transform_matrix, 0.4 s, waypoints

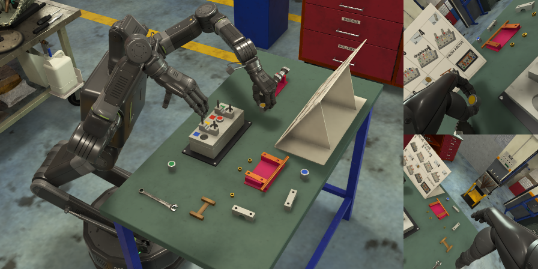R 429 -322 1239, 0 0 -100, 100 0 0, 96, tips 15 -12 123, 21 106 124, 4 106 125, -13 107 122, -28 104 102. L 591 117 916, 0 0 -100, -84 54 0, 22, tips 15 -27 125, 23 -64 125, 6 -64 125, -10 -42 57, -22 -41 52. Camera 797 -1372 2119, -22 71 -67, 97 23 -7
right matrix: 0.002 1.000 -0.002 0.429 1.000 -0.002 0.001 -0.322 0.001 -0.002 -1.000 1.239; gripper: 0.096; thumb: 0.015 -0.012 0.123; index: 0.021 0.106 0.124; middle: 0.004 0.106 0.125; ring: -0.013 0.107 0.122; little: -0.028 0.104 0.102
left matrix: -0.541 -0.841 -0.001 0.591 -0.841 0.541 0.002 0.117 -0.001 0.002 -1.000 0.916; gripper: 0.022; thumb: 0.015 -0.027 0.125; index: 0.023 -0.064 0.125; middle: 0.006 -0.064 0.125; ring: -0.010 -0.042 0.057; little: -0.022 -0.041 0.052

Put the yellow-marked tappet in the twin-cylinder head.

right matrix: 0.001 1.000 -0.001 0.429 1.000 -0.001 0.000 -0.322 0.000 -0.001 -1.000 1.239
left matrix: -0.459 -0.888 -0.002 0.546 -0.888 0.459 0.003 0.070 -0.002 0.003 -1.000 0.985; gripper: 0.007; thumb: 0.016 -0.042 0.121; index: 0.023 -0.058 0.123; middle: 0.006 -0.055 0.122; ring: -0.010 -0.043 0.056; little: -0.022 -0.042 0.051
